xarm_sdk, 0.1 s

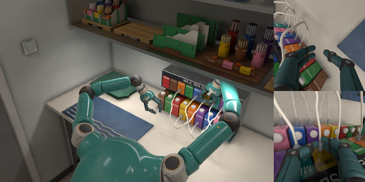R 658 -225 207, 13 36 -93, 15 92 37, 7, tips 0 -10 143, 12 12 146, -12 15 147. L 536 28 133, 11 -56 -82, -30 77 -56, 21, tips 0 20 145, 12 -18 147, -12 -18 147. Base. Camera -580 -391 1060, 75 37 -55, 44 -90 0
right.set_servo_cartesian([657.7, -224.7, 207.1, 158.0, 4.1, 169.4])
right.set_gripper_position(45)
right.move_thumb(0.0, -10.4, 143.1)
right.move_index(11.5, 12.1, 145.7)
right.move_middle(-11.5, 14.5, 146.7)
left.set_servo_cartesian([536.2, 27.9, 132.6, -145.7, -4.6, -162.1])
left.set_gripper_position(140)
left.move_thumb(0.0, 19.6, 145.5)
left.move_index(11.5, -18.3, 146.5)
left.move_middle(-11.5, -18.3, 146.5)
base.move(0.0, 0.0, 0.0)

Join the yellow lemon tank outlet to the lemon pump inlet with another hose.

right.set_servo_cartesian([656.3, -224.2, 207.1, 158.1, 4.1, 169.4])
right.set_gripper_position(125)
right.move_thumb(0.0, -19.4, 146.1)
right.move_index(11.5, 18.1, 146.7)
right.move_middle(-11.5, 18.5, 146.7)
left.set_servo_cartesian([535.9, 27.8, 132.6, -145.6, -4.6, -162.2])
left.set_gripper_position(139)
left.move_thumb(0.0, 19.3, 145.4)
left.move_index(11.5, -19.0, 146.6)
left.move_middle(-11.5, -18.7, 146.5)
base.move(0.1, 0.0, 0.0)
